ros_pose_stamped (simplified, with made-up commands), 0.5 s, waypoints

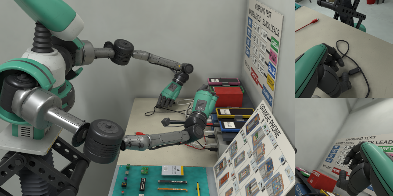R 615 95 210, 31 90 -30, 13 27 95, 7, tips 17 31 106, 18 63 107, 6 43 74, -10 40 66, -21 39 60. L 435 486 17, -29 24 -92, 47 88 8, 6, tips 18 -31 106, 18 -62 108, 6 -43 74, -10 -40 66, -21 -39 59. Base. Camera 503 -1185 714, -8 93 -36, 100 8 -2
right_pose: {position: {x: 0.6150, y: 0.0948, z: 0.2102}, orientation: {x: 0.148, y: 0.793, z: 0.584, w: 0.086}}
right_gripper: {position: 0.0065}
right_thumb: {thumb_x: 0.0175, thumb_y: 0.0314, thumb_z: 0.1064}
right_index: {index_x: 0.0178, index_y: 0.0627, index_z: 0.1074}
right_middle: {middle_x: 0.0063, middle_y: 0.0433, middle_z: 0.0743}
right_ring: {ring_x: -0.0096, ring_y: 0.0402, ring_z: 0.0664}
right_little: {little_x: -0.0208, little_y: 0.0391, little_z: 0.0597}
left_pose: {position: {x: 0.4350, y: 0.4860, z: 0.0173}, orientation: {x: -0.232, y: -0.953, z: -0.085, w: 0.174}}
left_gripper: {position: 0.0063}
left_thumb: {thumb_x: 0.0176, thumb_y: -0.0314, thumb_z: 0.1063}
left_index: {index_x: 0.0181, index_y: -0.0622, index_z: 0.1078}
left_middle: {middle_x: 0.0064, middle_y: -0.0433, middle_z: 0.0740}
left_ring: {ring_x: -0.0101, ring_y: -0.0401, ring_z: 0.0660}
left_little: {little_x: -0.0210, little_y: -0.0393, little_z: 0.0593}
base: {forward: 0.0000, left: 0.0000, turn_left: 0.000}

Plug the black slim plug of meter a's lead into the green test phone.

right_pose: {position: {x: 0.6150, y: 0.0948, z: 0.2101}, orientation: {x: 0.148, y: 0.793, z: 0.584, w: 0.086}}
right_index: {index_x: 0.0174, index_y: 0.0621, index_z: 0.1076}
right_middle: {middle_x: 0.0062, middle_y: 0.0434, middle_z: 0.0749}
right_ring: {ring_x: -0.0097, ring_y: 0.0395, ring_z: 0.0660}
right_little: {little_x: -0.0206, little_y: 0.0391, little_z: 0.0597}
left_pose: {position: {x: 0.4349, y: 0.4899, z: 0.0016}, orientation: {x: -0.232, y: -0.963, z: -0.036, w: 0.131}}
left_thumb: {thumb_x: 0.0178, thumb_y: -0.0311, thumb_z: 0.1063}
left_index: {index_x: 0.0181, index_y: -0.0623, index_z: 0.1075}
left_middle: {middle_x: 0.0064, middle_y: -0.0431, middle_z: 0.0737}
left_ring: {ring_x: -0.0101, ring_y: -0.0402, ring_z: 0.0655}
left_little: {little_x: -0.0205, little_y: -0.0392, little_z: 0.0592}
base: {forward: 0.0001, left: 0.0000, turn_left: 0.000}
